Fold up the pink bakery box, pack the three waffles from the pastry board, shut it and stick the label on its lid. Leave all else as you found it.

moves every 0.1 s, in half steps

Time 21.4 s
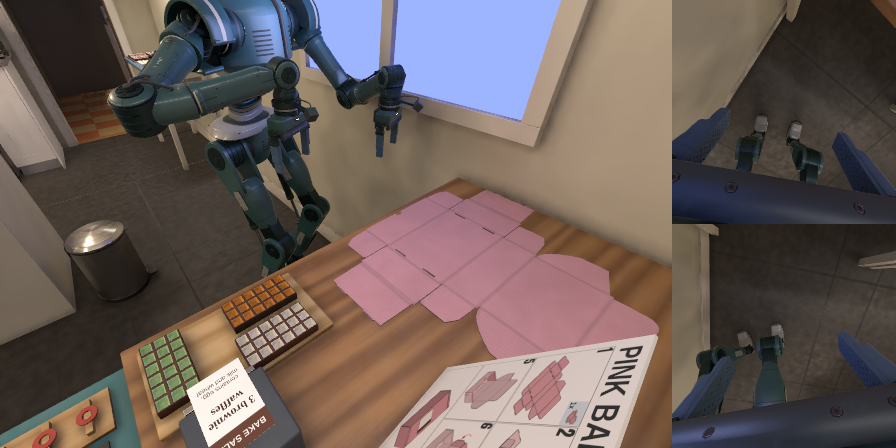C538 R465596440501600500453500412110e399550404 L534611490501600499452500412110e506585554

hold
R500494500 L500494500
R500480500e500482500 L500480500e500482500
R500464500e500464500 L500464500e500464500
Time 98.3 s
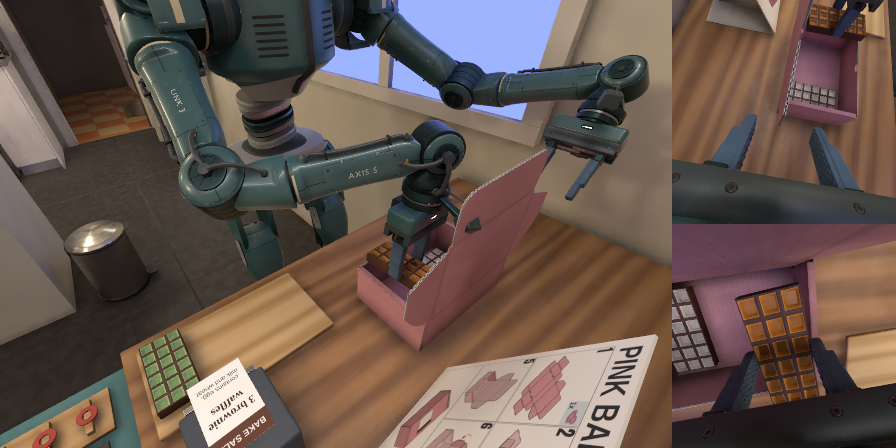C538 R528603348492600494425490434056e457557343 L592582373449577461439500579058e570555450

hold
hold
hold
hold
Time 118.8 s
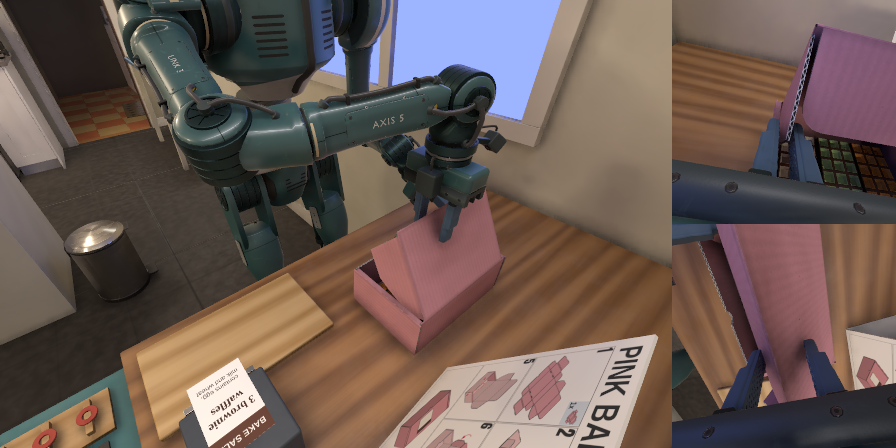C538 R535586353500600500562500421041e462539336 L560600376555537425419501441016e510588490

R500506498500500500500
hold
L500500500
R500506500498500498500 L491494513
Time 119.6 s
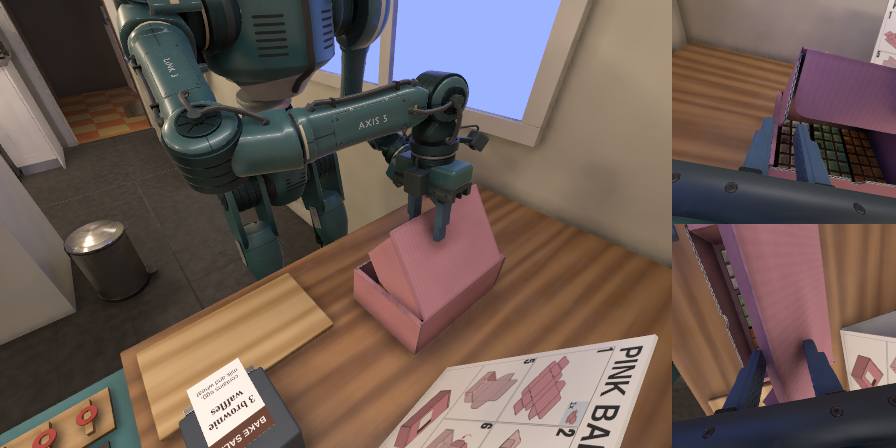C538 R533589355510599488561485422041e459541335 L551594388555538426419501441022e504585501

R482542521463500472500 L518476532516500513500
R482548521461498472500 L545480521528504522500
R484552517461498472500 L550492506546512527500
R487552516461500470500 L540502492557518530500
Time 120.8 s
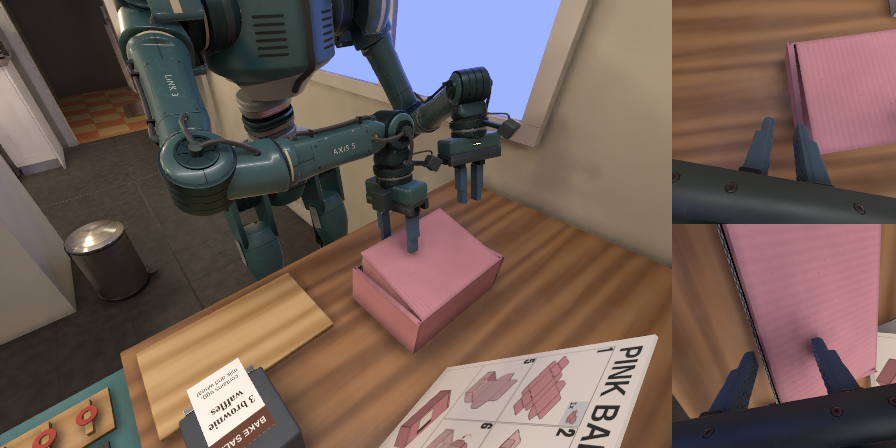C538 R525604366512598485561481423063e453550336 L563594385513595470404504471022e547580466

R489512516529500520500
R489520512520502514519
R492528509510500510500
R495532503503500505507
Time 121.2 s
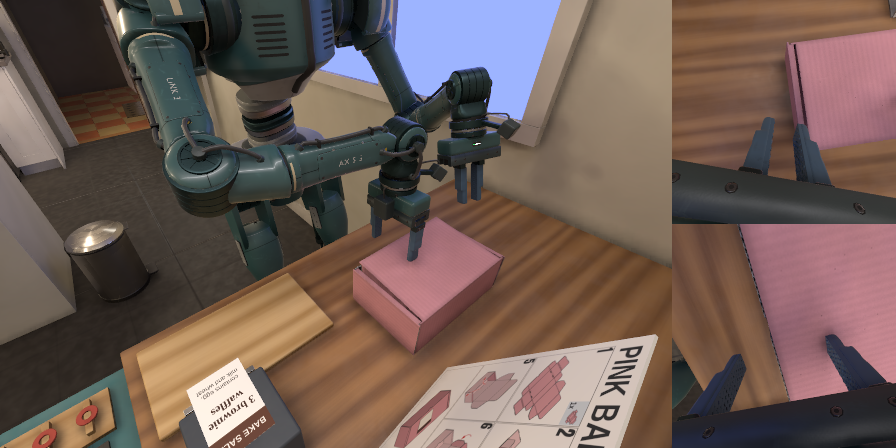C538 R523608368502600497562496422088e453552337 L563594385513595470405504471022e547580466

R498530502
R500522500
hold
R498510500
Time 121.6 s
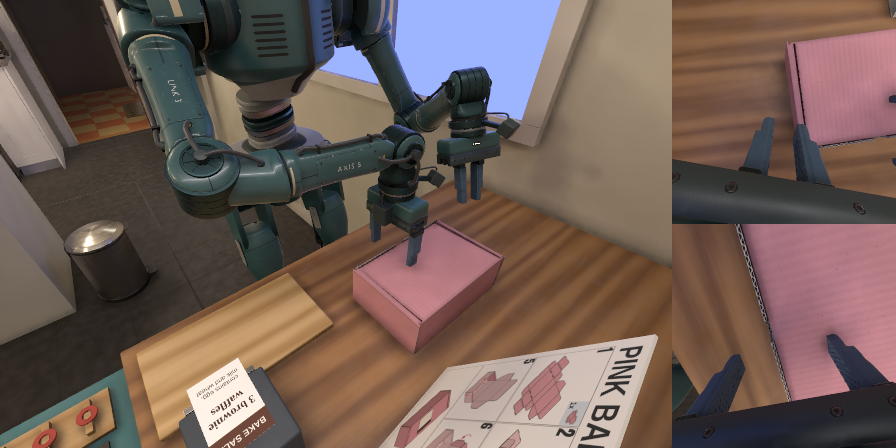C538 R523611368503600496561495421088e453553338 L563594385513595470405504471022e547580466

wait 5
L500500498
hold
hold
R485474483493500495468 L498504489502512500540
R471442462482500486500e463466462 L494506480502526500540
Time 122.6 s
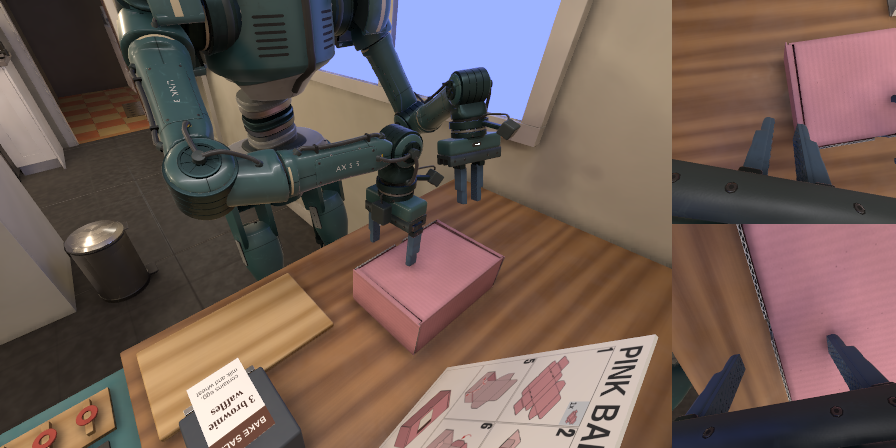C538 R522609367505600494561492421085e451552337 L563595384512595470404504474024e547580466

R454434442477500483500 L490506478502532500540
R438452433475500483460 L490506480500532500540
R426470430475500481467 L492508480502530500540
R419484435475500481500 L492506480502530500540
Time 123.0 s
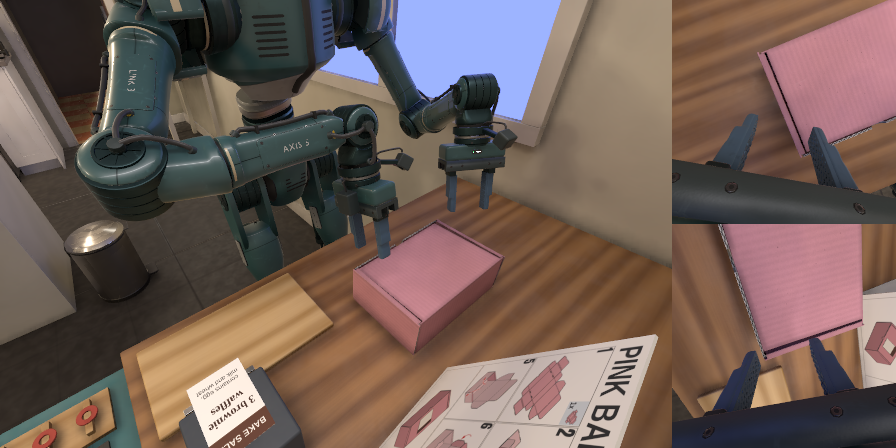C538 R509598353519595475558469425049e433545327 L561596380505595470400504498060e550578463

R413498442477500483500 L490506480500532500540
R408506447477500483500 L492506480500530500500
R406508449475500483500 L492506480502530500500
R406508451475500483500 L492506480502532500500
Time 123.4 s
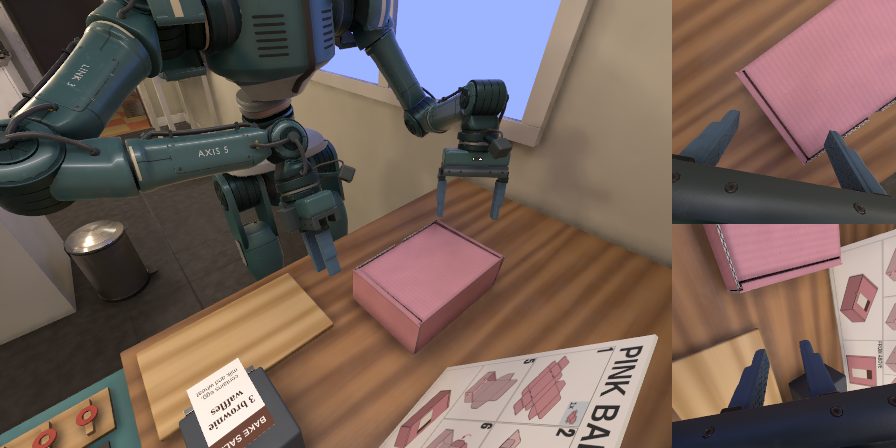C538 R489598341532585459552448433034e406541327 L558598375497595470402504521096e553576460

R406508451477500483500 L491506482502530500500
R404508451477500481500 L491506482502530500500
R404506449475500481500 L492506480500530500500
R406506449475498483500 L490506480500530500500
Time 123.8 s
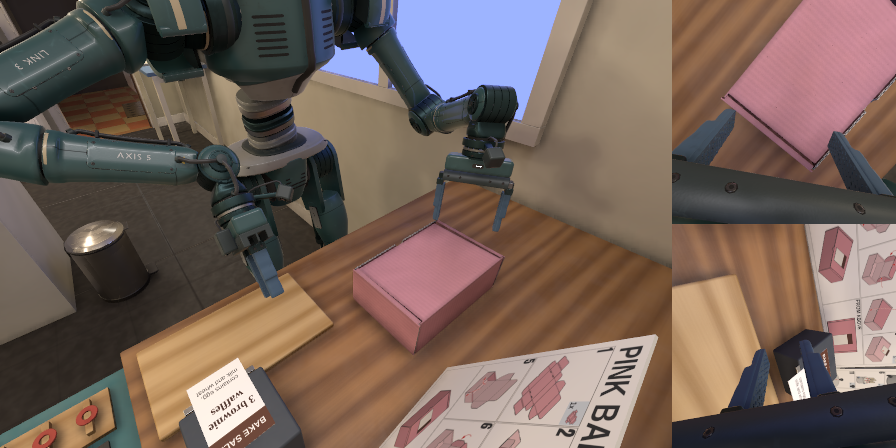C538 R468600330543571445543430443034e380532335 L557599371491596473410504544100e555573456

R406504451475498483500 L489508482502532500500
R404504451475500481500 L493506482502530500500
R403504453475500481500 L496504489500518500500
R413502456477498483500
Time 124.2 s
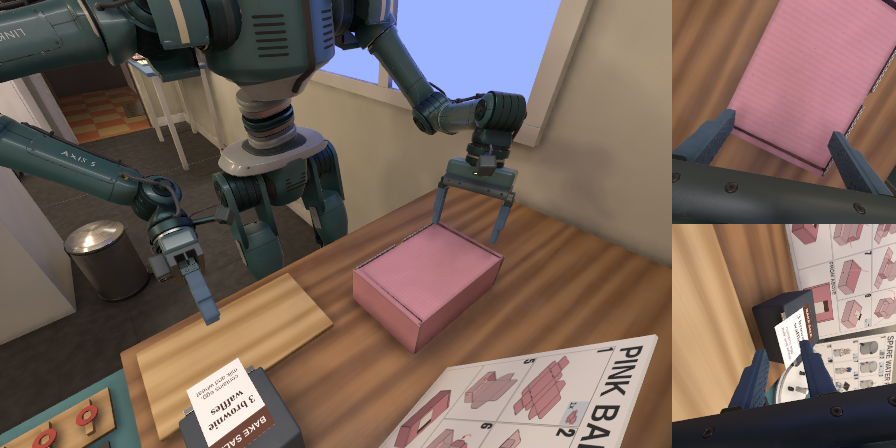C538 R447602319551554433532416457034e366519344 L555600367486596476421503561100e556571452

R448500474486498489500
R483500491
hold
R502500500
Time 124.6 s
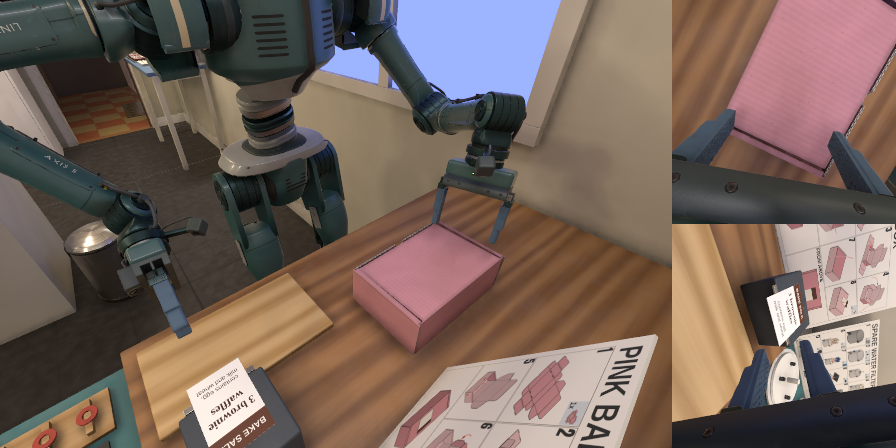C538 R440602316554547430529412463034e365516345 L555600367486596476421503561100e556571452

hold
hold
hold
R502498500
hold
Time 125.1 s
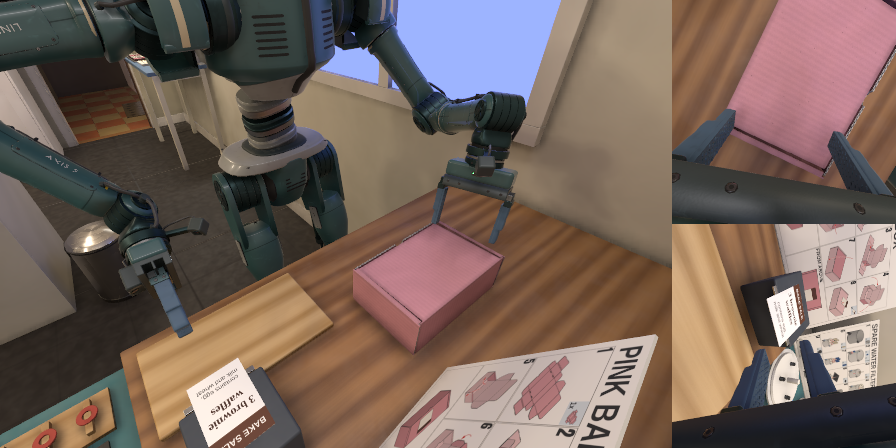C538 R440602316554547430529412463034e365517345 L555600367486596476421503561100e556571452

hold
hold
R519522485489498492492 L500514500
R536540472479496484486 L500530500
R543542468479496484500 L500536498
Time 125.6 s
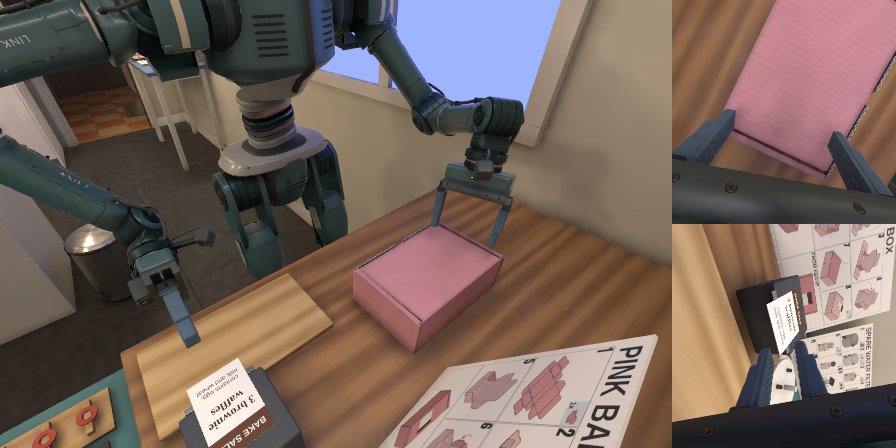C538 R444606313558538428524408470020e369525342 L555603367486596476421503561100e555572452

R539532467482498486500e545562476 L500532500
R535520466487500491500 L500526502
R529510467493500495480 L500522502
R514504480 L499524504502500500500
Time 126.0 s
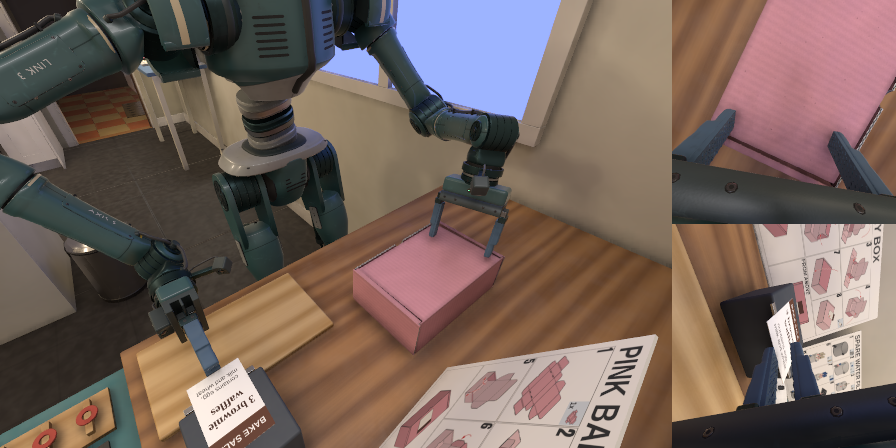C538 R452611306561527425517404479011e376535339 L555609367486596476421503561100e554573454

R509494487 L497528506504500501500
R508478489 L497526506
R507460497
R507440507
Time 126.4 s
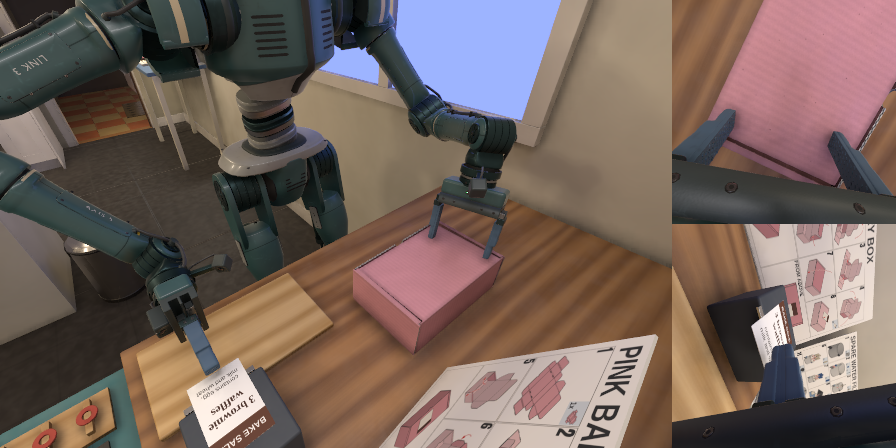C538 R453606305561526425516403480000e375532339 L555610368486596476421504561100e554573454

R517430516
R537444528
R557466542
R574482551
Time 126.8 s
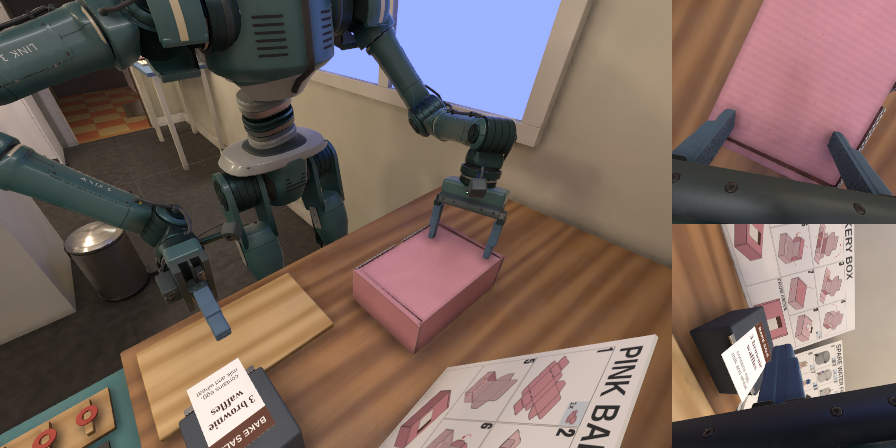C538 R460594311561526425516403480000e373529339 L555610368486596476421504561100e554573454

R583492557500502500500
R584496561e565566478
R584498561e575566482
R584496559e580568489
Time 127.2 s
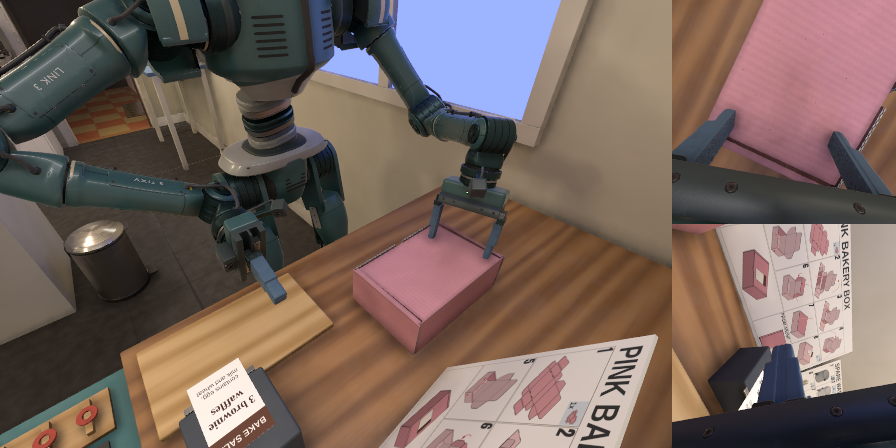C538 R478592324560526424516403480000e386542335 L555610368486596476421504561100e554573454

R584498559500502500500e584570496
R586500560e589570503
R587502558e591564512
R587504556e592558518
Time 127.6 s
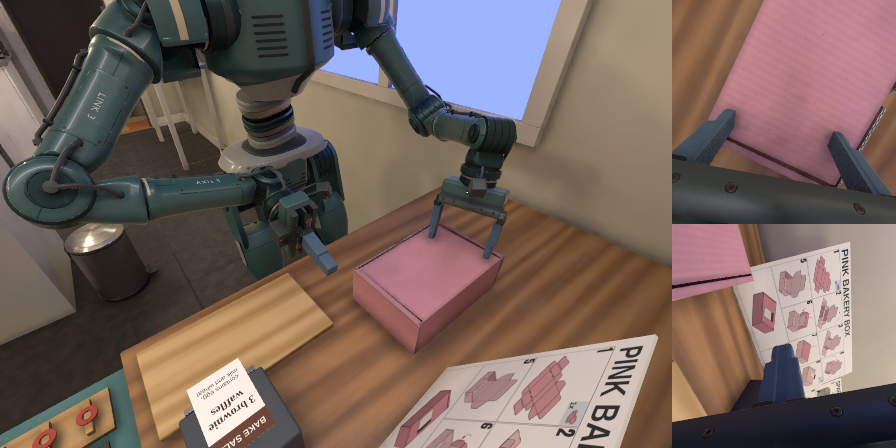C538 R496592338560526424516403480000e406557336 L555610368486596476421504561100e554573454

R587506554e595552525
R589506554e594546531
R589506554e593540537
R589508554e592534542
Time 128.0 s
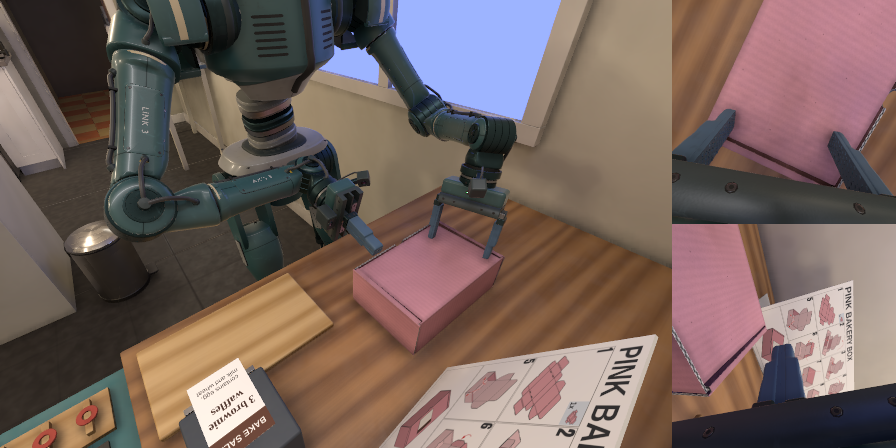C538 R515593350559526424516403480000e427568342 L555610368486596476421504561100e554573454

R588508552e589528546
R588508552e586522551
R582506551e577514552
R551504532
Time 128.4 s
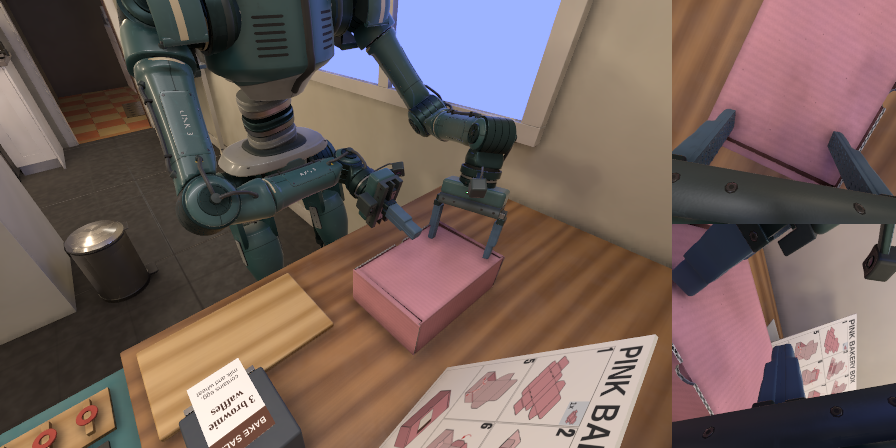C538 R534594362559526424516403480000e446573353 L555610368486596476421504561100e554573454

hold
R502502498
hold
R495502493500500500536
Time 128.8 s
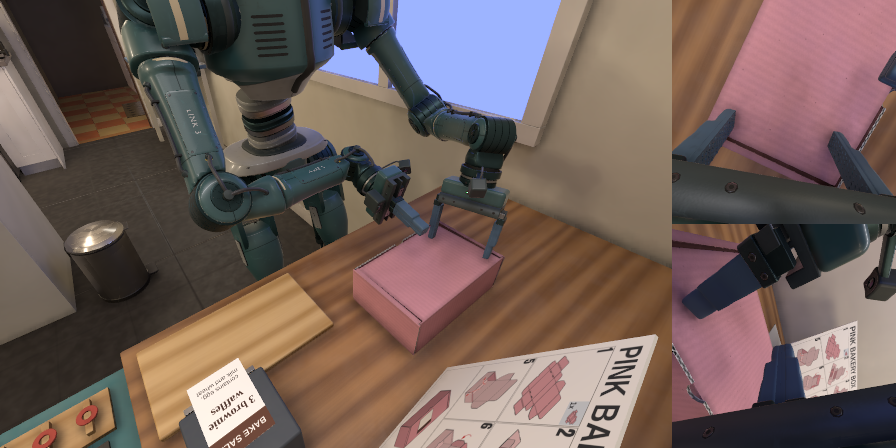C538 R536594363560526424516403480000e447573355 L555610368486596476421504561100e554573454

R462500474
R427498455
R411496444e413480444
R411494444e410472448
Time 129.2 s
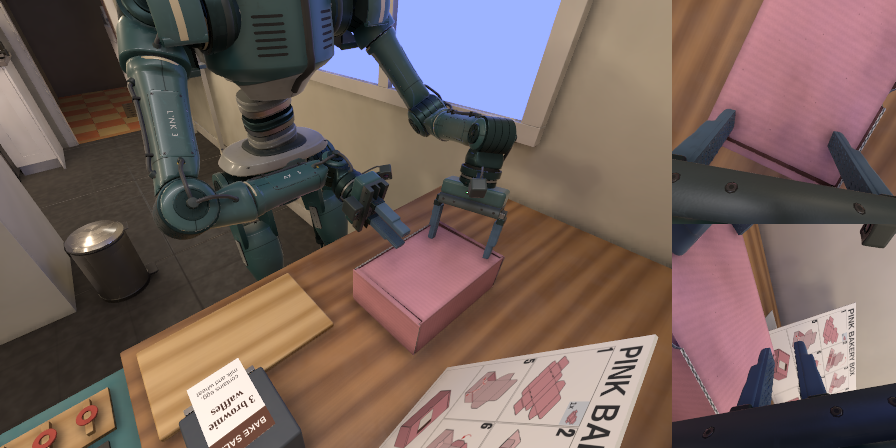C538 R522594355560526424516403480027e434571347 L555610368486596476421504561100e554573454

R411494444e409466454
R411496446e406460461
R411498444e403456467
R411500446e403450475
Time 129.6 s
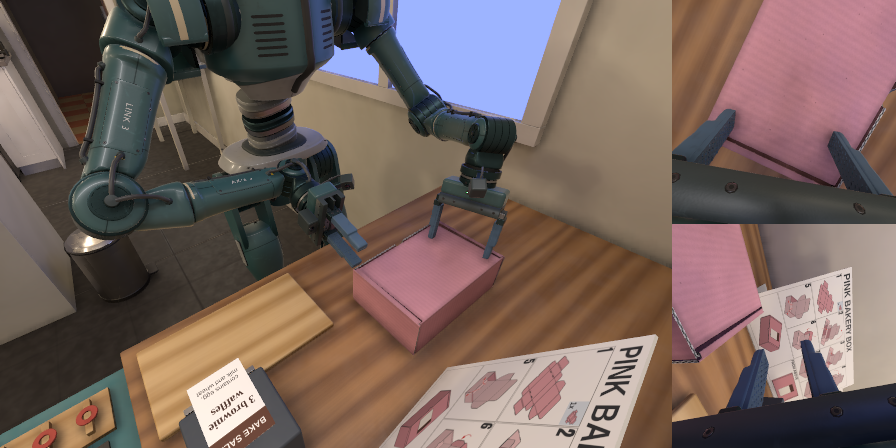C538 R502593343560526424516403480036e413562338 L555610368486596476421504561100e554573454

R411502446e404444481
R408506447502500502500e404438489
R408510447e407434496
R410514450
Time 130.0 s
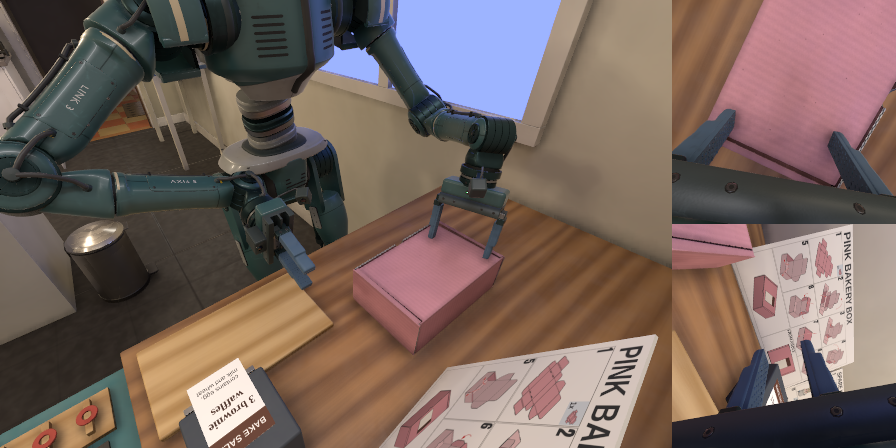C538 R482594332560527424517404479036e392548335 L555610368486596476421504561100e554573454

R410514450502500502500
R408516449
R410516450502498500500
R414520452502498500500
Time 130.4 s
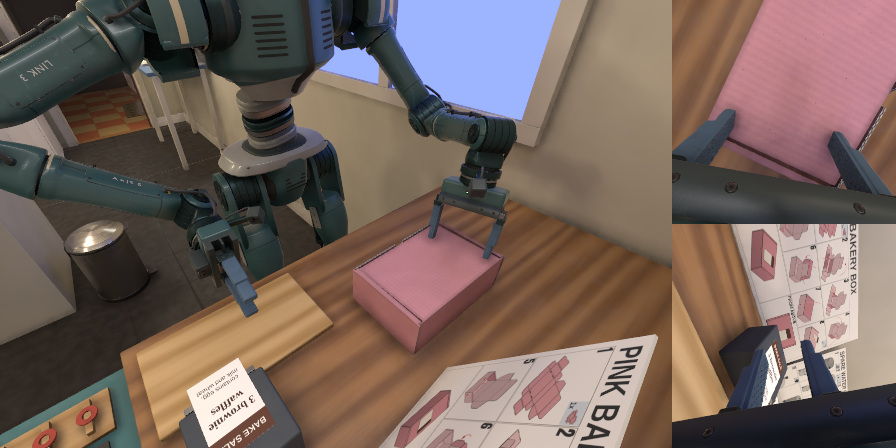C538 R462597321560528425517404478036e376534339 L555610368486596476421504561100e554573454

R431530458502500502500
R450542462
R468556465
R481560472
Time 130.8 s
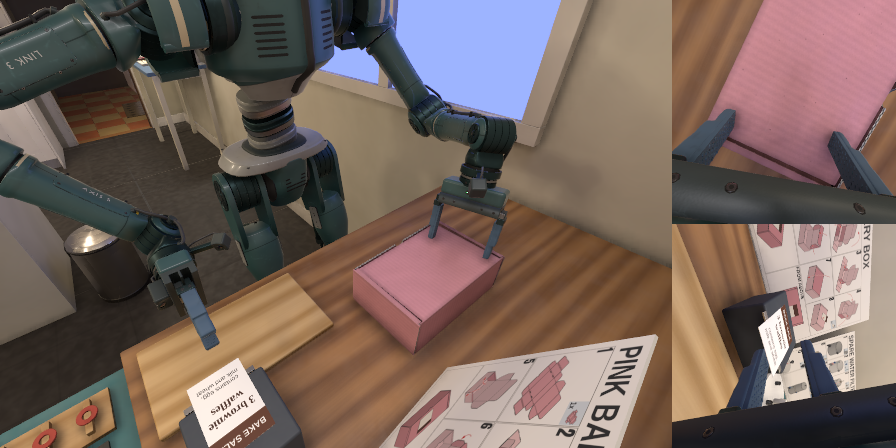C538 R450606313560529425518404478036e372531340 L555610368486596476421504561100e554573454

R493538484
R499514496
hold
hold
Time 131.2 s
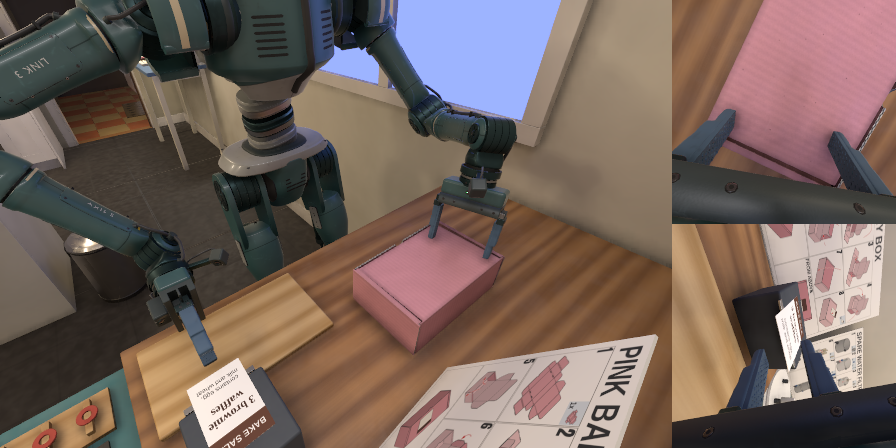C538 R448611311559529425518404477036e374533340 L555610368486596476421504561100e554573454

hold
hold
R503502496
hold
hold
R500500498
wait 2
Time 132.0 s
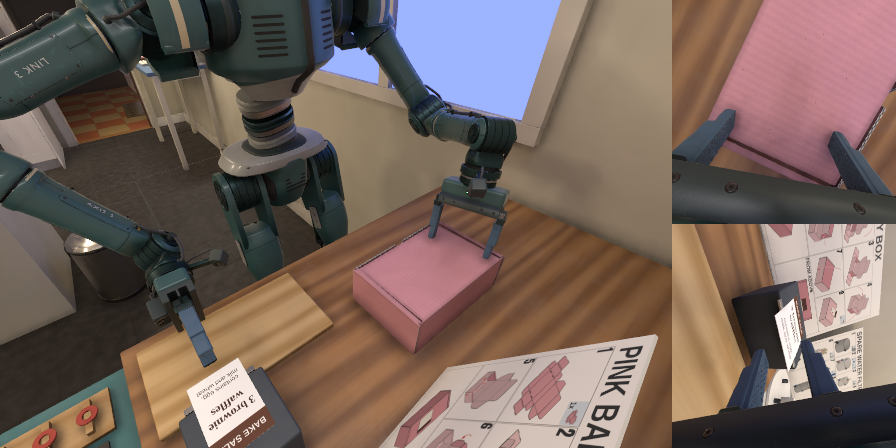C538 R448611310559529425518404478036e374533340 L555610368486596476421504561100e554573454

R513504486500500500491
R522504472498500498500e518510489
R527504469496502497500
R522504470496502497500
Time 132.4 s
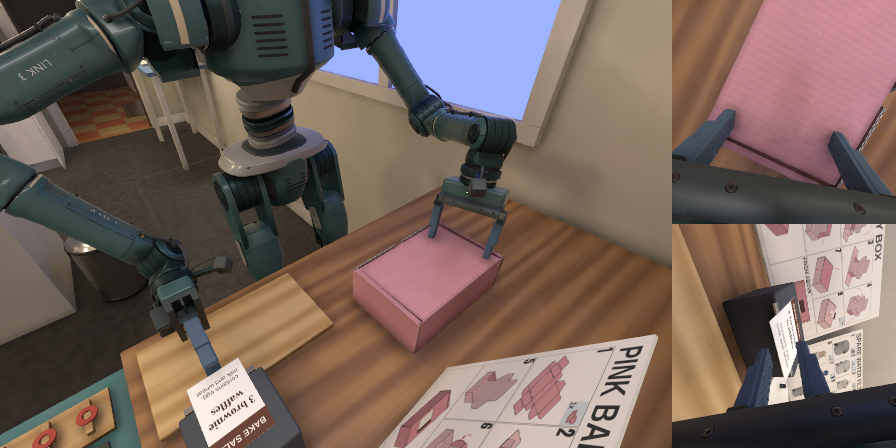C538 R452611306559527424517404479027e377535338 L555610368486596476421504561100e554573454

R514504482
R505502493
hold
R502502498500500500473
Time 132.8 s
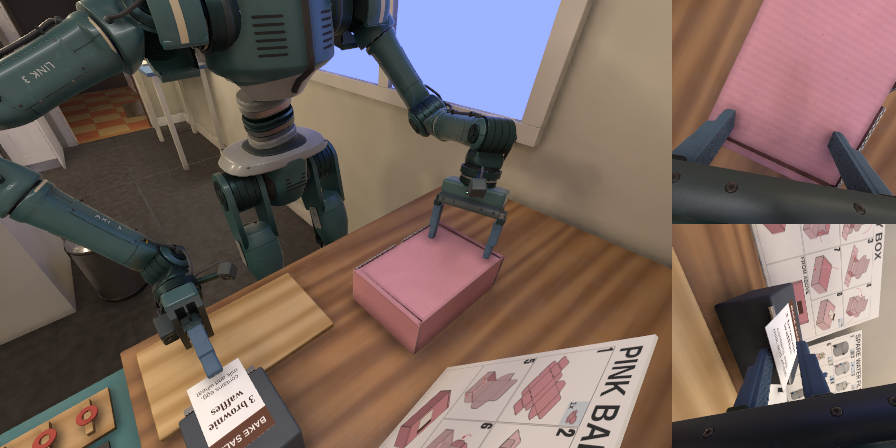C538 R454612304559526424516403480027e378536338 L555610368486596476421504561100e554573454

hold
R500502500
hold
hold
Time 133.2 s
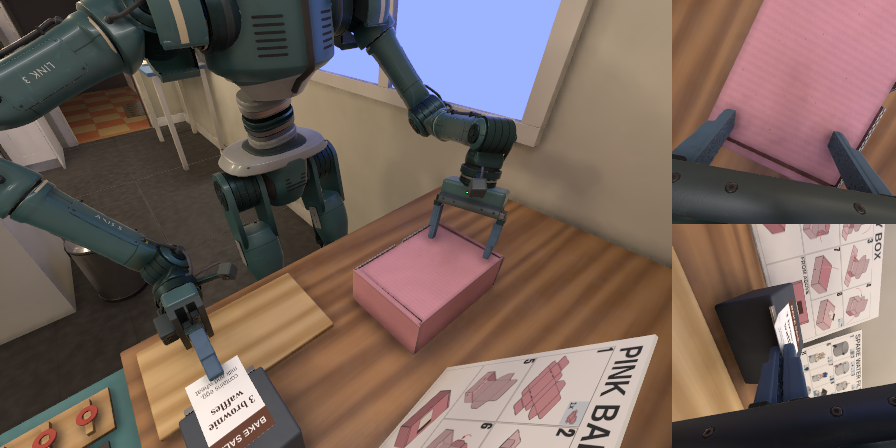C538 R454612304559525424515403480001e378536338 L555610368486596476421504561100e554573454

hold
R502500500
R502484498
R504462499
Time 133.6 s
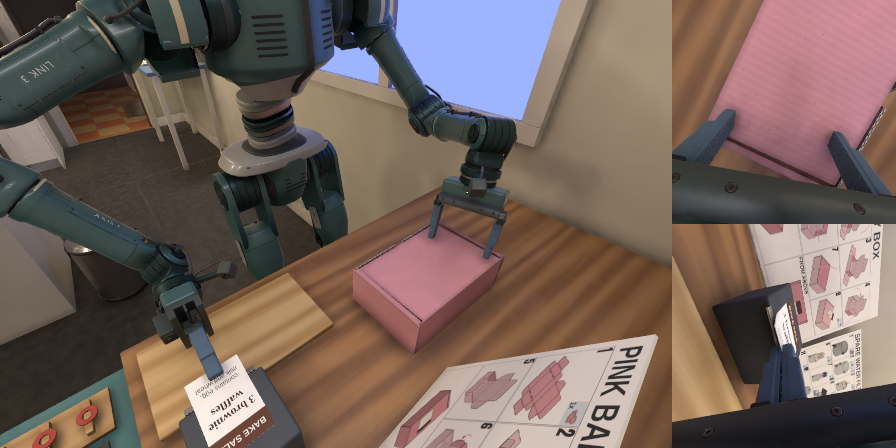C538 R454610304559525424515403479000e377535338 L555610368486596476421504561100e554573454

R507440505
R515430515
R533442527
R553462539
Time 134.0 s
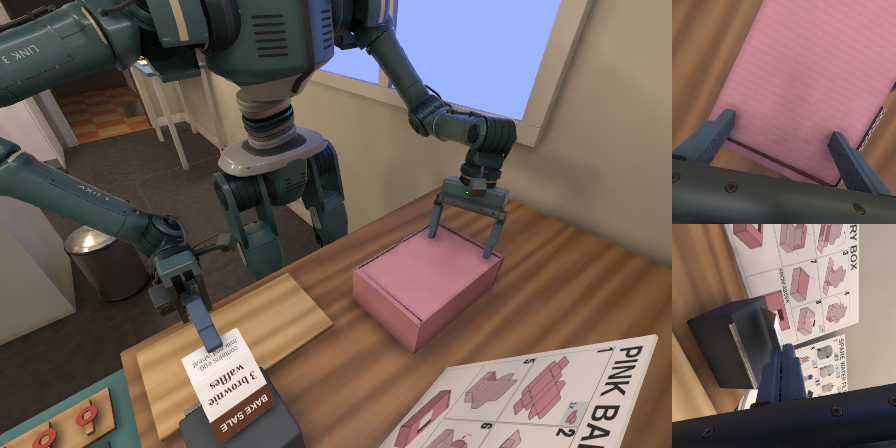C538 R457597307560526424516403480000e373528339 L555610368486596476421504561100e554573454

R572480551
R580490559e551552479
R583496563e563560478
R583496563e571564483
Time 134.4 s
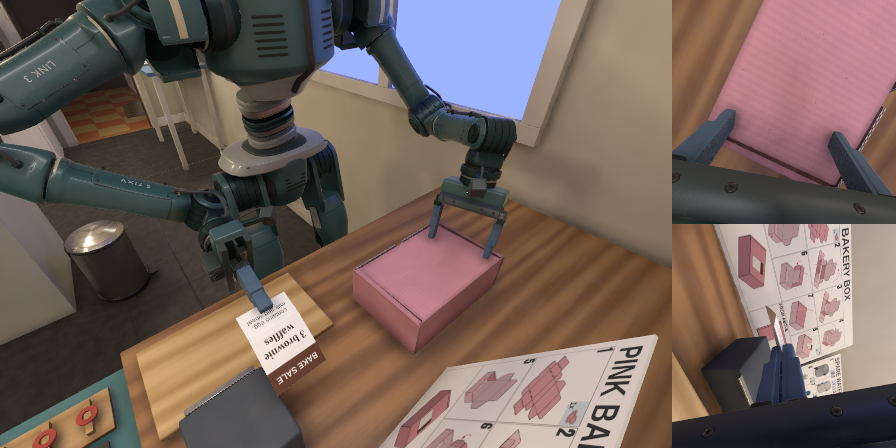C538 R473593320560526424516403480000e383539335 L555610368486596476421504561100e554573454

R584496561
R584496561
R584498559
R586502560e594562508
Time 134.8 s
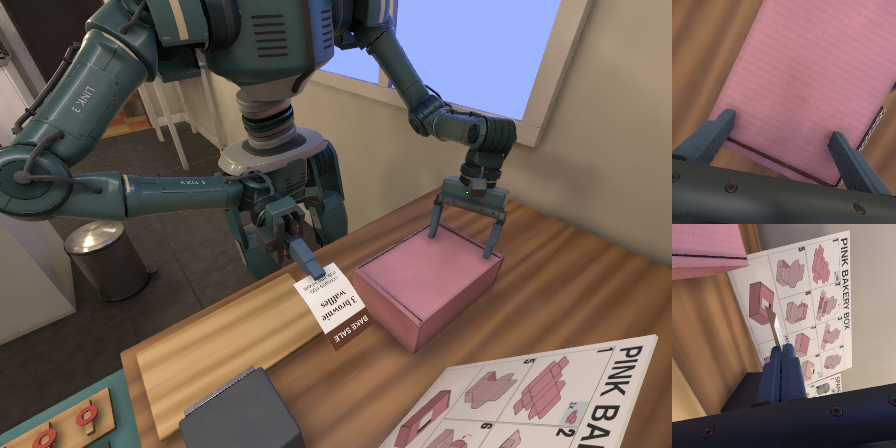C538 R491592334560525424516403480000e400553335 L555610368486596476421504561100e554573454

R587504558e599556515
R587506556e597552523
R589506554e596546531
R589506554e592540538
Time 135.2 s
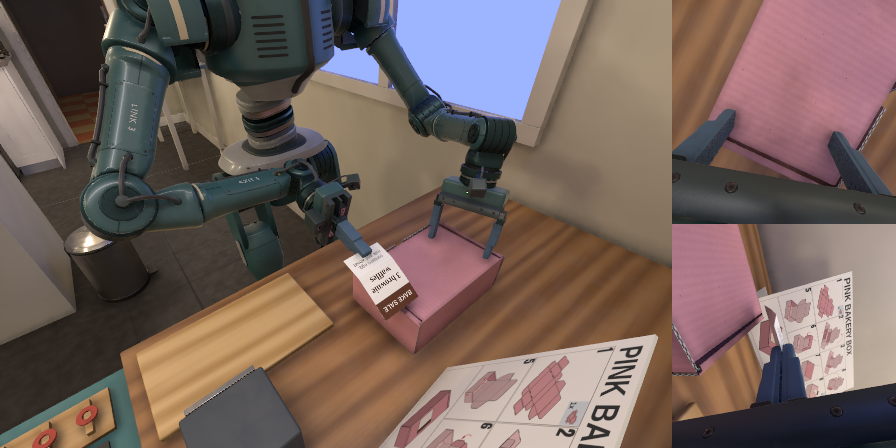C538 R510593347560525424516403480000e422565339 L555610368486596476421504561100e554573454

R589508554e591534544
R587510554e588528548
R590508552e586522551
R582508549e578516550
